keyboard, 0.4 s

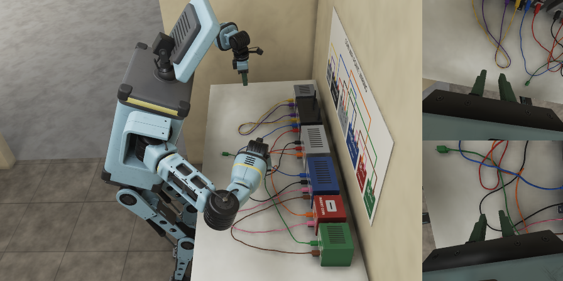R 71 1170 1133, -1 94 34, 100 1 2, 28. L 64 1018 1600, 8 100 -1, -5 0 -100, 28. Base. Camera 2042, -6 65 76, 100 9 0

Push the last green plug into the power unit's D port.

R> a51 w95 q31
